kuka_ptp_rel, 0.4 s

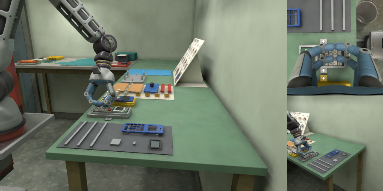R joints -23 15 124 -32 56 -135, 713 47 860, 1 -48 -88, -100 -1 -1, 0, tips 18 -7 130, 18 7 130, -18 10 131, -18 -11 132. Torso joints 263. Base. Camera 964 -663 1141, -11 95 -31, 99 12 0

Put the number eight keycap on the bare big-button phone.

GRIP(11.4)
SET_thumb({thumb_x 0.0, thumb_y -6.4, thumb_z 1.1})
SET_index({index_x 0.0, index_y 7.1, index_z 1.9})
SET_middle({middle_x 0.0, middle_y 8.2, middle_z 0.7})
SET_ring({ring_x 0.0, ring_y -6.0, ring_z 1.0})
